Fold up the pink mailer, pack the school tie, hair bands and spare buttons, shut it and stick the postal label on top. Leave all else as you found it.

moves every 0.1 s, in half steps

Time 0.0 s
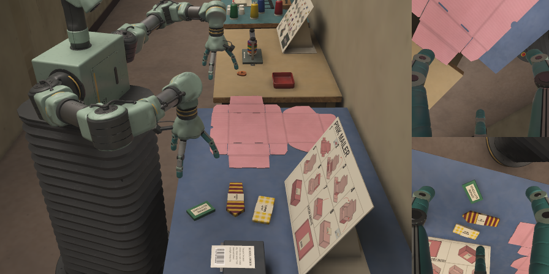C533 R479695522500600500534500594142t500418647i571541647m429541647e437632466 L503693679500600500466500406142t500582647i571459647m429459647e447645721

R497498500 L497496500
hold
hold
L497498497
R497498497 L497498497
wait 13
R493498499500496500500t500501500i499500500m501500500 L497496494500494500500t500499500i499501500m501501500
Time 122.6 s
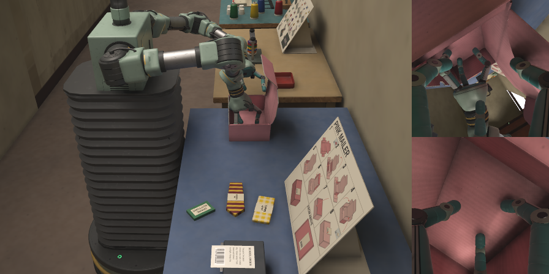C533 R531740641526597499403526503069t500458644i537521645m463521645e509638587 L535714666519556420598487515097t500559646i548472647m452472646e478671764

Rm496505501 L404482538t500502500
L399480563
Ri507506502 L406476584t500499500
L425472603t500497500
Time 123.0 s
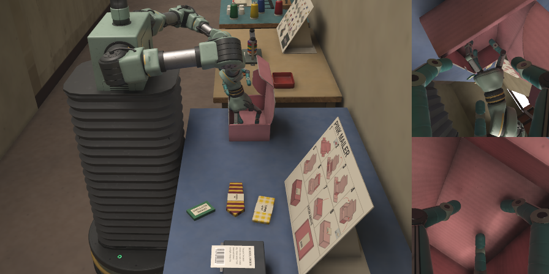C533 R531740641526597499404526503069t500458644i537521645m463521644e509638587 L520711677520556420598487515098t500560646i548472647m452472646e464666774

Rm497505502 L452468615t500496500
L475464623
L493462627
Ri506506502 L500466606
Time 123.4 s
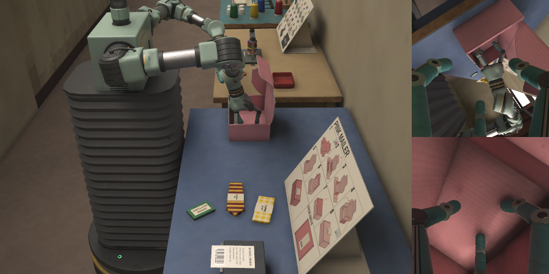C533 R531740641526596499404526503069t500458644i537521645m463521645e509638587 L515705698520556420598487515096t500556646i548472647m452472646e448657782

L504478565
Rm497504501
hold
Rm498504501 L500498497
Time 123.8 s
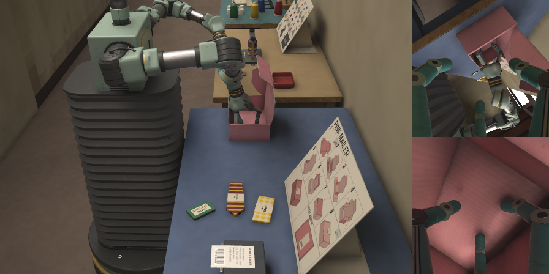C533 R531740641526597499404526503069t500458644i537521644m463521644e509638587 L516703704519556420598487515096t500556646i548472647m452472646e444654783

hold
R496510496t500495502i510508503m494507503 L499498496503502500500t500497500i496502500m504503500
R491472494t500487502i519513502m485512503 L497500483516504498500t500489500i490506499m511506499
R487426493t500487502i522515502m482514503 L498502467530506495500i490506499m511506498
R483386486i521514500m482513501 L498504456540506494500t500490498i496503501m505503501
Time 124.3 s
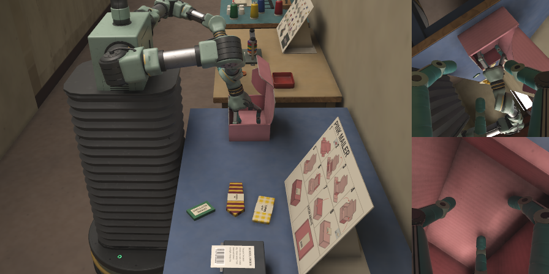C533 R530737640526597499403526503098t500447646i552531647m451531648e509635586 L516704702518561423598486512077t500548647i540477646m460477645e445655783

R481366471i501500499m497500499 L497502455544506492500t500496499i496502498m503502499
R478386437i493494500m504495499 L495502453545506491500t500500501i496502499m504502499
R479412404i491493500m506494499e469424406 L497502455545506491500t500496501i490505497m509505497e573506477
R483442377e465444387 L498504453545506491500t500498498i499500499m500500499
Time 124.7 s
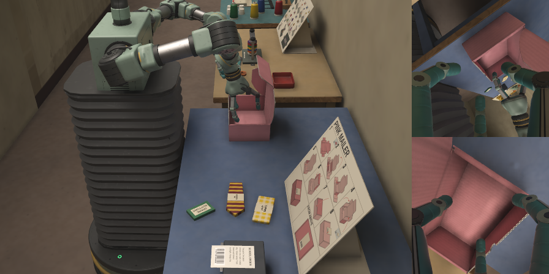C533 R528717632527596499404527503100t500444647i551530647m449530647e505620575 L515706695519578440598479504066t500543646i535480645m466480644e454656780

R486458366501500501500i497498500e458458375 L501506453545506491500m498499500
R489468366510500501500e449480355 L499506452545506491500
R492470374521500501500e436510328 L499506452545506491500t500501500
R495472397535500501500e426540318 L499506449545506491500
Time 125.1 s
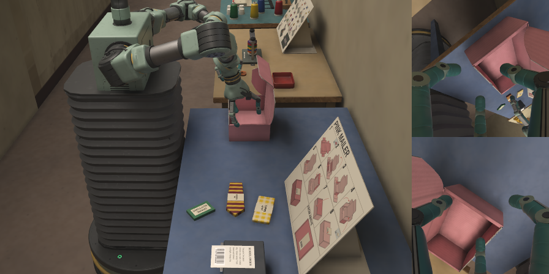C533 R526711610527596504404527504097t500444647i549528647m451529646e496614551 L515707688521590461597475494067t500542644i536479644m464479644e470657773

R498478419544500501500e419560328 L501506442547506490500
R504482442547498501500 L506508431547506490500
R507484456550498501500 L512510416545506491500
R508484466550498501500 L522516401534504494500
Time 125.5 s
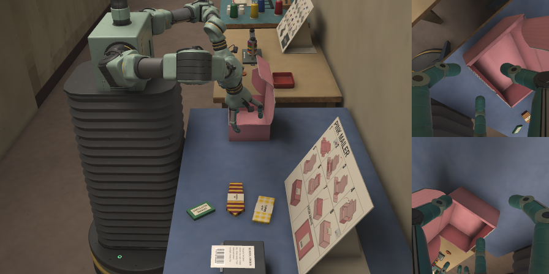C533 R526707600526592529403524510097t500444647i549528647m451529646e483624525 L517709678525596485595472484068t500542644i536479644m464479644e491655756

R507486470550500501500 L530520389524502495500
R507486473550500501500 L541534389513502498500
R508488474550500501500 L547550400
R510488476550500501500 L553574429
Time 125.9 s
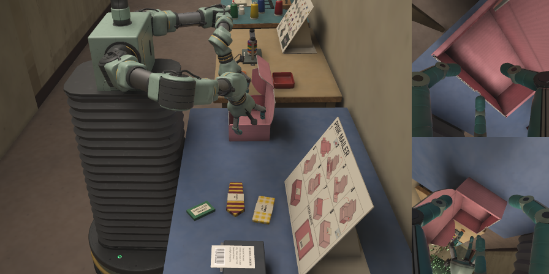C533 R528705595525581554403519516097t500444647i549528647m451529646e471635512 L523715660526596495594473480068t500542644i536479644m464479644e507655733

R508488477550498501500 L553596457
R508488477550498501500 L545612483
R507488479548498499500 L530616495
R505490486534500500500 L514594500
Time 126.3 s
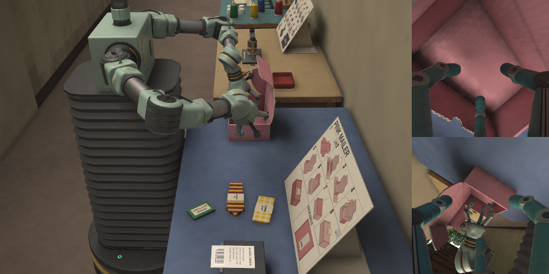C533 R530703592524563574403514520097t500444647i549528647m451529646e462648505 L531732654526597495594474480068t500542644i536479644m464479644e508667726

R501492493520500500500 L504562501
L500536503
L499524504
L497518506
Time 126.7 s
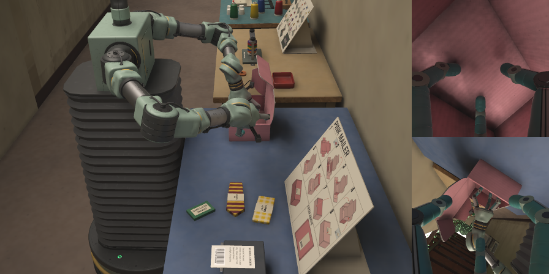C533 R530702591524556579403512521097t500444647i549528647m451529646e460652504 L532740653526596495594473480067t500542644i536480643m464480643e507672726

L499518504
Li500499502m499498502
Li500498502m499497502
Li500498503
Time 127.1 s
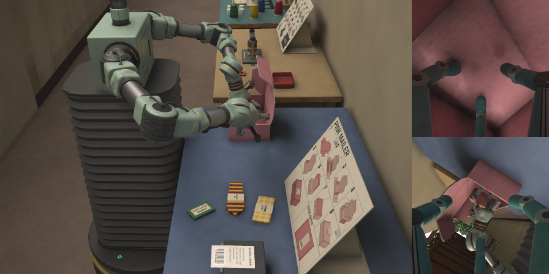C533 R530702591524556580403512521097t500444647i549528647m451529646e460652504 L532740653526596495594474480067t500542644i536480643m464481643e507673725

Li500497503m498496503
hold
Lm498496503
R500498506 Li501497503
Lm498495503
Li501496503m497495503
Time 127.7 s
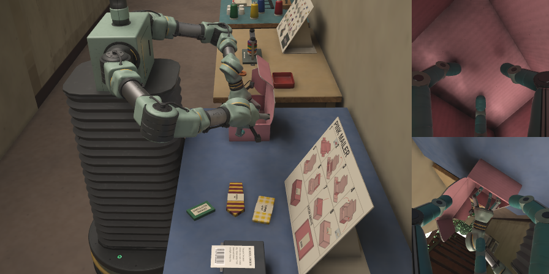C533 R530702591524556580403512521097t500444647i549528647m451529646e461652504 L532740653526596495594474480067t500542644i536480644m465480644e507672725

Li501496502
hold
Lm496495502
hold
R520500505 Lm496495502
R552502512 Lm495494502
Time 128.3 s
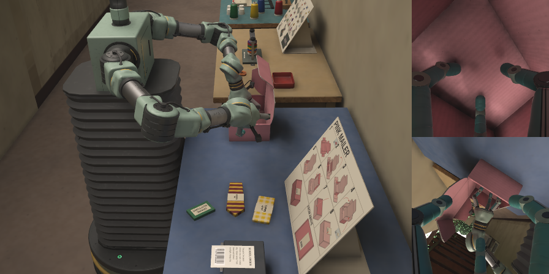C533 R531702591524556579403512521097t500444647i549528647m451529646e461652505 L532740653526596495594474480067t500542644i536479644m465480644e507672725

R574510533
R571522559 Li501496502
R552534584
R534538597 Lm495494502
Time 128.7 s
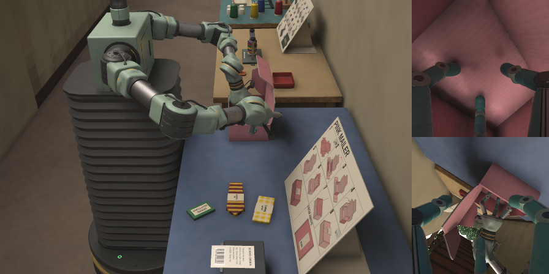C533 R542706601523556580403512520097t500444647i549528647m451528646e473655512 L532740653526596495594474480068t500542644i536479644m464479644e507672725

R504534582 Lm494494502
R465520547e514492511
R435504521e483478483 Lm494494501
R420492514 Li502497501
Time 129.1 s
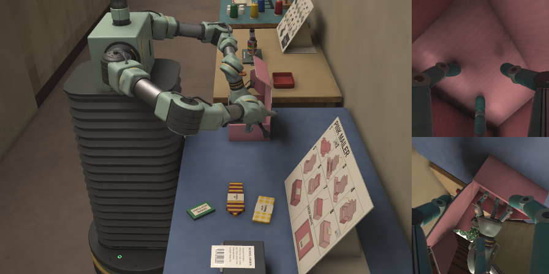C533 R537710609524556579403512521097t500443647i549528647m451528646e477654515 L532740654526596495594474480068t500542644i535479644m464479644e507672725

R421486529 Li503497501
R431486550
R447486568t500503500 Li503497502
R461488582t500505500
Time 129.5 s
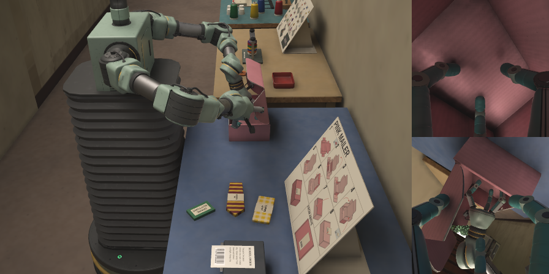C533 R527708616525556579403512522099t500440646i549528647m451528646e477647515 L532740653526596495594474480068t500542644i536479644m464479643e507672725

R483492589t500506500 Lm493495503
R504498590t500506500
R522510580t500506500
R539524566t500504500 Lm493494503
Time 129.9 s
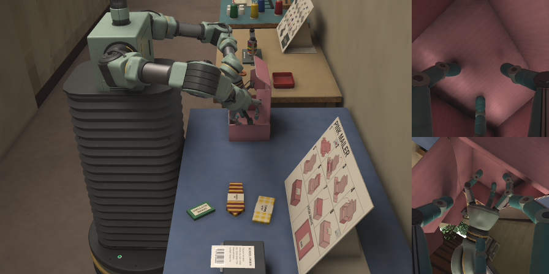C533 R528708630524556579403512521095t500447646i549528647m451528646e490634530 L532740654526596495594473480068t500542644i536479644m464479644e507672725

R549532545
R553534526t500499500 Li504497503
R548528511
R540516502t500496501
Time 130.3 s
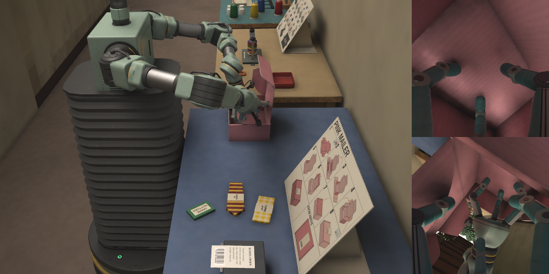C533 R536714634524556580403512521094t500448646i549528647m451528646e494645533 L532740654526596495594474480067t500542644i535479644m464479644e507672725

R527506501t500496501
R516500501t500495500 Lm493493502
Rt500495500 Li505496502
Rt500494500
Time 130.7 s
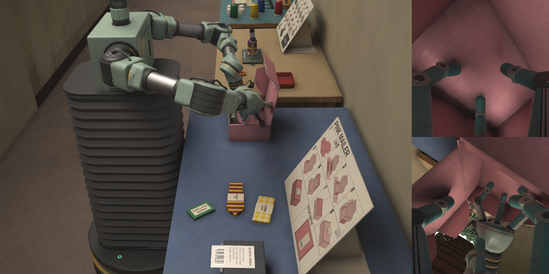C533 R538714634524556579403512521095t500447647i549528647m451528646e493650533 L532740654526596495594473480067t500542644i536479644m464480644e507672725

hold
Rt500494500
Rt500494499 Lm492493502
Rt500494499 Li506496502
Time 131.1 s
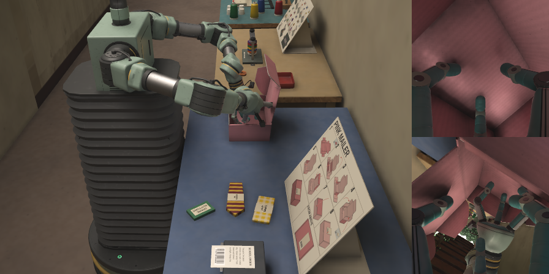C533 R538715634524556580403512521096t500445647i549528647m451528646e493651533 L532740654526596495594473480067t500542644i536479644m464479644e507672725

Rt500494499
Lm492492502
Rt500494500
hold
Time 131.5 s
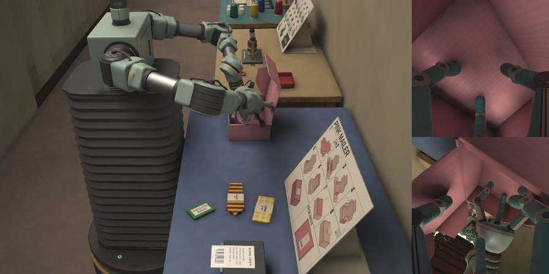C533 R538715634524556580403512521097t500444646i549528647m451528646e493651533 L532740653526596495594473480068t500542644i536479644m464479644e507672725

hold
Li507496502
Lm491492502
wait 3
R486494500
R456490502
R424484490
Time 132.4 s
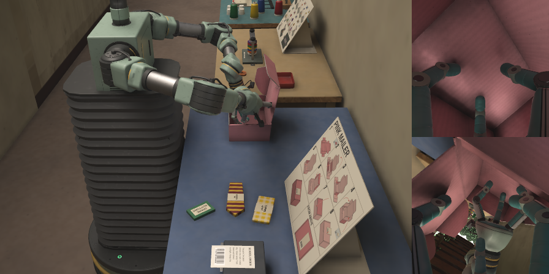C533 R537714634524556579403512521098t500442647i549528647m451528646e493648533 L532740653526596495594474480068t500542644i536479644m464479644e507672725

R399480469e494374511 Li507496502m490492502
R393478440t500499500e467408473 Li507497502
R399476418t500501500e436454429 Li508497502
R417474405t500503500e405502388
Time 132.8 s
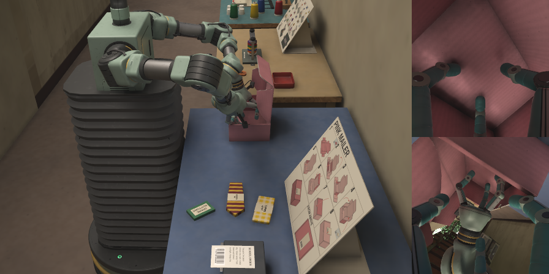C533 R520711626524556579403512521100t500440646i549528647m451528646e490629531 L532740654526596494594473480068t500542644i536479644m464479644e507672725

R444472400t500504500
R468470396 Lm490492502
R485468384
R490468381
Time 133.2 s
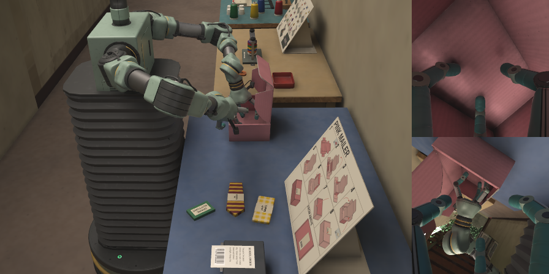C533 R513706608524556579403512521097t500443646i549528647m451528646e467640508 L532740653526596495594474480068t500542644i536479644m464479644e507672725

R493474415 Li509497502m489492502
R495484459
R499494493
hold
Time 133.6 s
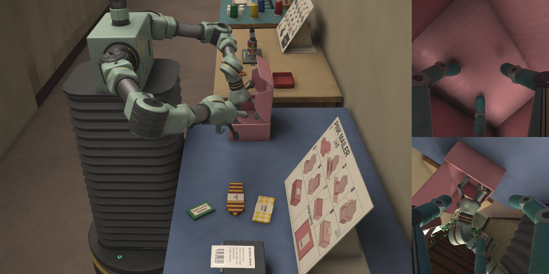C533 R512703597524556579403512521097t500443646i549528647m451528646e454646501 L532740653526596495594473480068t500542644i536479644m465479644e507672725

hold
Lm488492503
Rt500499501i501501501m499500501
Rt500492502i507504501m493504502
Rt500486502i515509501m485508501 Li509496503
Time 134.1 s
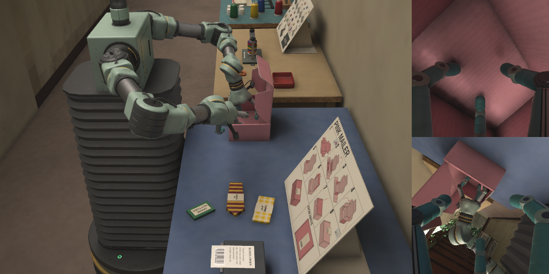C533 R512703597524556580403512521102t500441648i551530648m449530647e454646501 L532740653526596494594474480068t500542644i536479644m465479644e507672725

Rt500477499i519511499m482511499 Lm487492502
Rt500485499i515509498m485508498
Rt500490499m492505499
Rt500496499 Lm487491502
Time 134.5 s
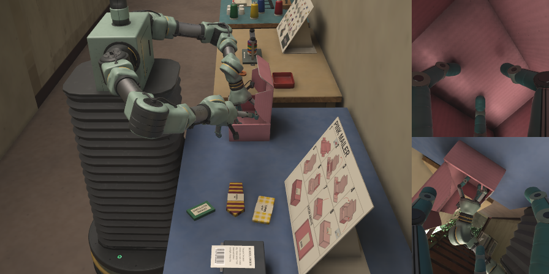C533 R512703597524556580403512521142t500419647i570541647m430540647e454646501 L532740653526596495594474480068t500542644i536479644m464479644e507672725

Lm486491502
Rt500501499i499499500
R498502476489500503500t500510500i492495500m508495500 L499492504
R498508434472498506500t500513500i489493500m510494500 L499452504
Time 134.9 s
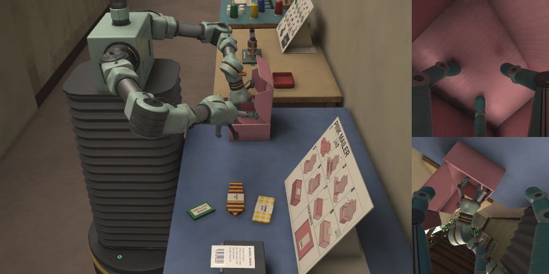C533 R512703597524557579403512521142t500421647i568539647m431540647e454646501 L532739653526596495594474480069t500542644i537479645m463479645e507672725

R497512394456496510500t500511500i490494500m509495499 L499408504
R493514376449494512500t500508500i496498500m507496499 L494374506i498501499m501500500
R491514371445492513500i497498500m503498500 L469376512i493503498m509506499
R491516371445492513500t500498501i495497501m504498501 L438400520i493503498m511507498
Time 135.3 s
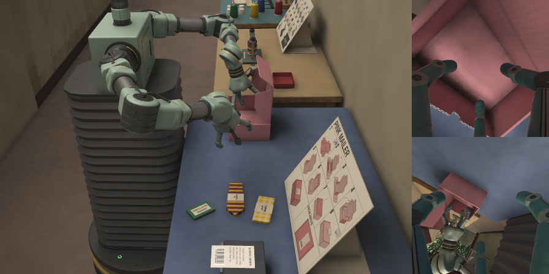C533 R512707577518576562402511515118t500434647i559534647m442533647e448641499 L531723654527596495594473480078t500542644i541477646m456474646e509661727

R494516371442494513500t500507502i480489501m518490502e493480499 L414428539
R494518371442494513500t500501500i499500500m501500500e497488500 L405452560501496504500i498501499m504503499
R494518371442494513500t500510500i490494500m511493500e504494501 L417464584502494510500e465472575
R494518371444494515500t500497498i509505498m492504498e509498503 L438468604502490516500
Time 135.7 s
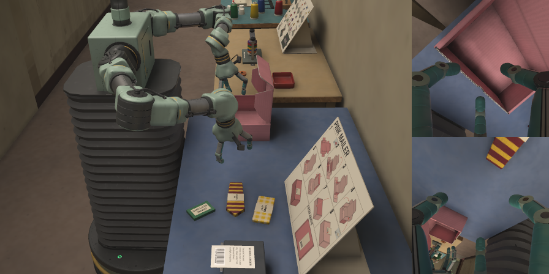C533 R510711555509593536401507509102t500438648i549529648m450529648e446639499 L517713662525597495595474481069t500542644i537479644m463479644e506655735

R494518371445492513500i507504499 L459468619503490520500
R494518371445492513500t500495499 L472468626503488523500
R495542397453490510500e520510505 L477468629503488523500
R498574436469490506500e527526507 L480468629503488523500
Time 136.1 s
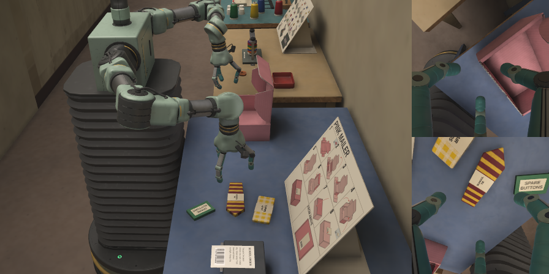C533 R510715533502600507400501503114t500435647i556532647m444532646e447638499 L511708683514599498598486487069t500543644i537479644m463479644e494650754

R495582473e527532507 L480468629503488523500
R499556493e521516507 L482468627503488523500
Re514504505 L483474601503490517500
L488484561502494510500
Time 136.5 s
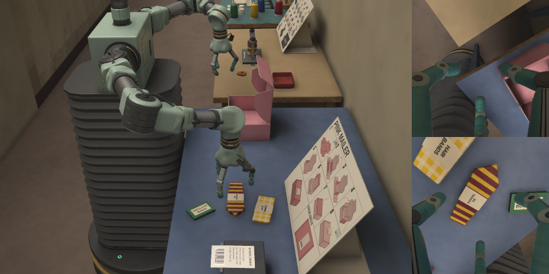C533 R510726529500600500400500500114t500435647i556533647m444532646e450642500 L508703704502600500600498494069t500543644i537479644m463479644e478646768

R497498503 L493492524
hold
hold
hold
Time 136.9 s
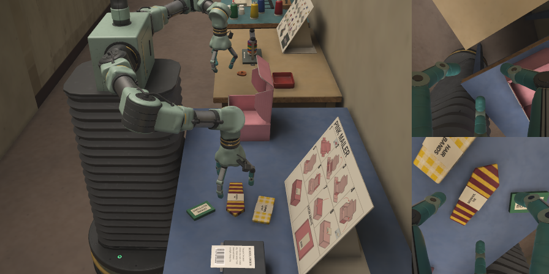C533 R509726529500600500400500500114t500435647i556533647m444532646e450642500 L507702707500600500600500494069t500543644i537479644m463479644e476646769

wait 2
R497496500 L497498503
R496496499
L497498503
R497496500
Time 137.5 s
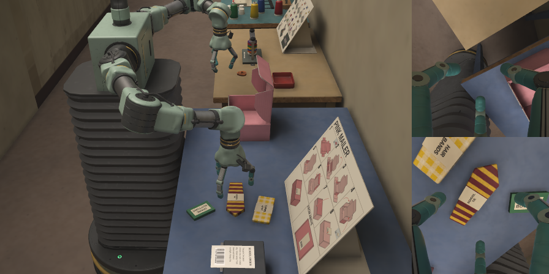C533 R509725529500600500400500500114t500435647i556533647m444532646e449642499 L507702707500600500600500494069t500543644i537479644m463479644e476646770

hold
hold
R499524499t500504500i497498500m503498500 L499498501
R499552496500502500500t500507500i495497501m507496501
R499578496t500504500i498499500m503499500
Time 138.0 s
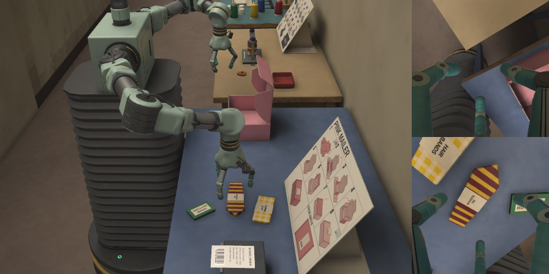C533 R509729529500600500400500500108t500438647i554531647m446531646e450643500 L507702707500600500600500494069t500543644i537479644m463479644e475646770

R500578497t500504500i495497500m506497500
R499560499t500509500i488493500m512493500
R497536500t500499500i499499500m501499500
Ri504502500m495503500
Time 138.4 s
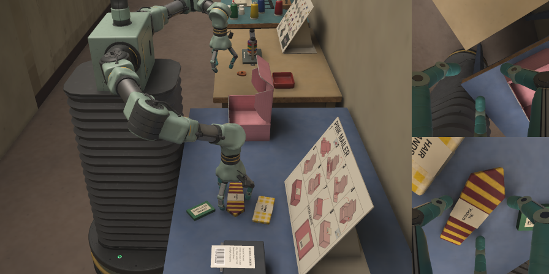C533 R509740528500600500400500501091t500445647i546527647m455526647e453648501 L507702707500600500600500494069t500543644i537479644m463479644e475646770

hold
R499498501
Rm498501500
hold
hold
